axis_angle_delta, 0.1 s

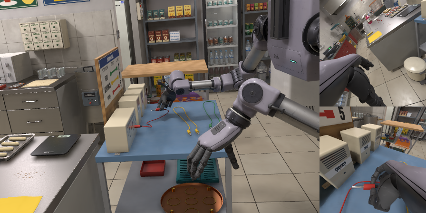R 488 -603 66, 45 17 -88, 1 -98 -18, 0, tips 13 35 108, 22 55 109, 5 46 62, -12 43 55, -28 40 51. L 412 289 186, 0 0 -100, -100 0 0, 96, tips 15 12 123, 26 -105 124, 5 -106 125, -16 -106 122, -40 -102 103. Base. Camera 585 1001 596, -6 -95 -30, -99 9 -9

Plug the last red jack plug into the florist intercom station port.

right position: 0.9 -0.1 -0.4; rotation: 0.03 0.11 -0.99 9.6; gripper: 0.0; thumb: 0.8 2.4 -1.7; index: -0.2 -2.2 -1.8; middle: 0.0 0.0 0.0; ring: 0.0 0.0 0.0; little: 0.0 0.0 0.0
